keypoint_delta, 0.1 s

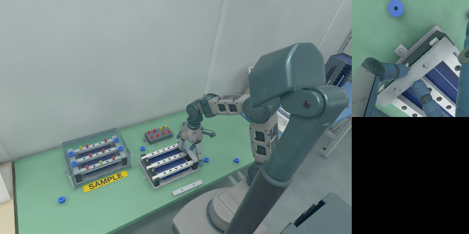R 146 839 756, -1 100 0, -86 -1 -50, 17, tips 0 -18 157, 109 0 150, 0 18 157, -97 0 156. Base. Camera 921, 6 64 76, 100 -10 0

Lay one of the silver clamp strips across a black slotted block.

R499500500488499493513500508t500506497i500500500m500489495r500500500 B500500500
